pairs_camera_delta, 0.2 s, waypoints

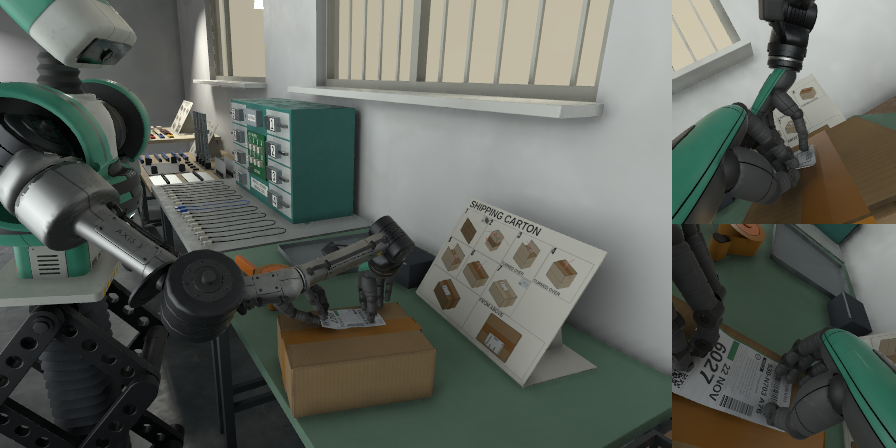R 68 175 920, 0 94 33, -11 -33 94, 31, tips 16 24 124, 21 69 125, 4 70 126, -13 70 122, -27 72 109. L -28 177 884, 76 62 20, -64 77 7, 0, tips 16 -36 124, 21 -47 125, 4 -50 126, -13 -48 122, -28 -49 109. Base. Camera 574, 1 -95 -31

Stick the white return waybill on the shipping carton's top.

R: position x=+0 y=+12 z=+3 rotation rx=-0.9 ry=-0.1 rz=+0.0 grip=-1 thumb thumb_x=-3 thumb_y=+1 thumb_z=+0 index index_x=+0 index_y=+0 index_z=+0 middle middle_x=+0 middle_y=+0 middle_z=+0 ring ring_x=+0 ring_y=+0 ring_z=+0 little little_x=+0 little_y=+0 little_z=+0 | L: position x=-6 y=-2 z=-2 rotation rx=-1.2 ry=-0.6 rz=+1.8 thumb thumb_x=+0 thumb_y=+2 thumb_z=+0 index index_x=+0 index_y=-1 index_z=+0 middle middle_x=+0 middle_y=-1 middle_z=+0 ring ring_x=+0 ring_y=-1 ring_z=+0 little little_x=+0 little_y=-2 little_z=+0 | base forward=+0 left=+0 turn_left=+0.0
